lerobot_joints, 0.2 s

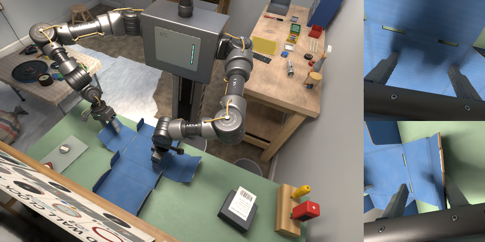R joints 90 47 -112 120 -45 -10 -23, 461 -193 76, 14 40 -90, 3 -91 -40, 60. L joints 84 15 -108 96 -63 -6 79, 484 78 16, 0 -13 -99, 100 -2 0, 90. Torso joints 761. Base. Camera 879 313 922, -58 -20 -79, -39 92 5
{"right_j1.pos": 89.6, "right_j2.pos": 46.6, "right_j3.pos": -111.5, "right_j4.pos": 119.8, "right_j5.pos": -45.3, "right_j6.pos": -9.9, "right_j7.pos": -23.4, "right_grip.pos": 54, "left_j1.pos": 83.9, "left_j2.pos": 15.0, "left_j3.pos": -108.3, "left_j4.pos": 96.1, "left_j5.pos": -63.5, "left_j6.pos": -6.4, "left_j7.pos": 78.7, "left_grip.pos": 82, "t1.pos": 761.3, "forward.pos": 0.0, "left.pos": 0.0, "turn_left.pos": 0.0}

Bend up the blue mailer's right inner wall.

{"right_j1.pos": 91.3, "right_j2.pos": 41.0, "right_j3.pos": -110.5, "right_j4.pos": 120.4, "right_j5.pos": -48.7, "right_j6.pos": -11.1, "right_j7.pos": -16.6, "right_grip.pos": 54, "left_j1.pos": 82.8, "left_j2.pos": 15.1, "left_j3.pos": -108.7, "left_j4.pos": 95.2, "left_j5.pos": -62.2, "left_j6.pos": -7.1, "left_j7.pos": 77.9, "left_grip.pos": 82, "t1.pos": 760.6, "forward.pos": 0.0, "left.pos": 0.0, "turn_left.pos": 0.0}
